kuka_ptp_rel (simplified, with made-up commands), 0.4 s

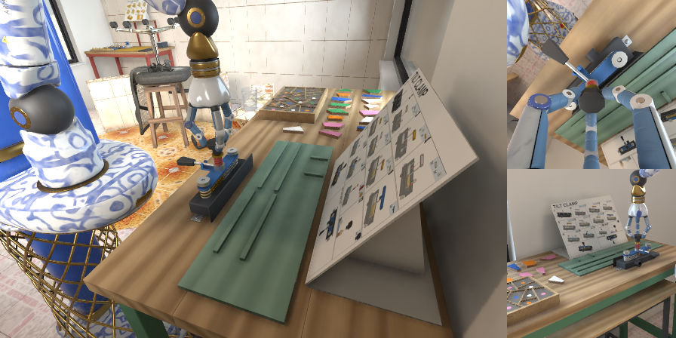R joints -5 10 17 118 -4 53 10, 405 130 986, 0 0 -100, 97 24 -1, 37, tips 0 -26 147, 23 13 146, -24 13 146. Torso joints 521. Base. Camera 704 -356 1246, -34 79 -52, 93 36 -6

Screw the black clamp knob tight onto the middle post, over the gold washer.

PTP_REL {A1 -5.25, A2 -0.41, A3 -5.57, A4 0.25, A5 0.96, A6 -0.30, A7 47.89}
GRIP(22.7)
SET_middle({middle_x 1.1, middle_y 0.5, middle_z -0.7})
